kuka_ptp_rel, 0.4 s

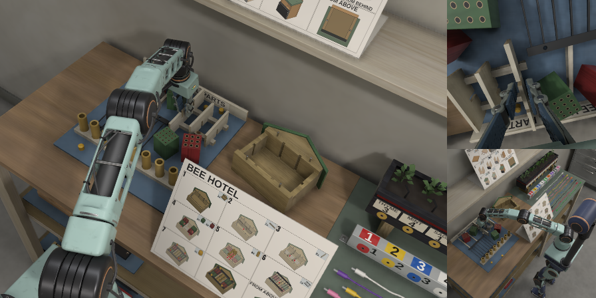R joints -23 71 -6 41 3 57 20, 728 247 68, 20 1 -98, -1 100 1, 21. Torso joints 448. Base. Camera -166 -344 1201, 57 27 -78, 53 -84 9

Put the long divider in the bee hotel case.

PTP_REL {A1 0.02, A2 0.02, A3 0.01, A4 -0.15, A5 0.01, A6 0.15, A7 0.00}
GRIP(0.0)
